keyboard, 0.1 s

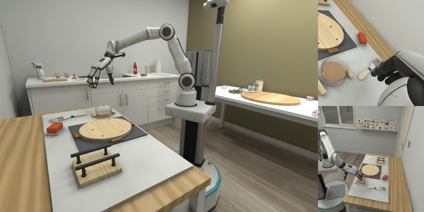R -391 199 1186, 0 100 0, -53 0 -85, 136, tips 21 -16 175, 30 148 177, 6 149 178, -18 150 173, -40 147 146. Base. Camera 395, 1 29 96, 100 -2 0

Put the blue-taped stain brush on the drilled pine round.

B -2 -11 0.6
